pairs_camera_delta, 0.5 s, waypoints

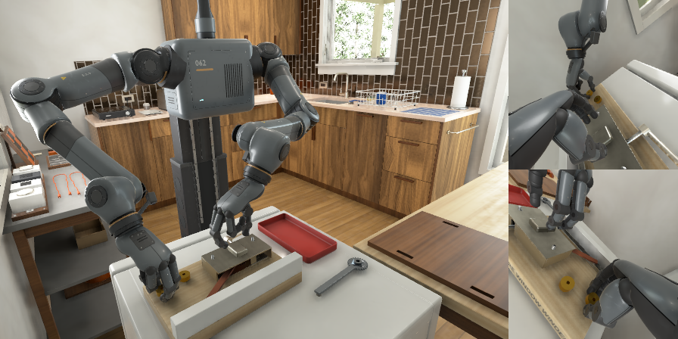R -188 245 635, 6 94 32, 79 16 -60, 17, tips 17 29 123, 25 62 124, 6 64 124, -14 43 56. L -47 151 711, 4 94 34, 80 -23 56, 47, tips 17 -15 124, 26 -79 125, 6 -79 124, -13 -40 67. Camera 482, -4 -94 -33

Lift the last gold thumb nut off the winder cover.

R: position x=-1 y=-1 z=-1 grip=-15 thumb thumb_x=+2 thumb_y=+20 thumb_z=-6 index index_x=-1 index_y=-10 index_z=-3 middle middle_x=+0 middle_y=-11 middle_z=-5 ring ring_x=+0 ring_y=+0 ring_z=+0 | L: position x=+0 y=+0 z=+0 grip=+1 thumb thumb_x=+0 thumb_y=+0 thumb_z=+0 index index_x=+0 index_y=+0 index_z=+0 ring ring_x=+0 ring_y=+0 ring_z=+0
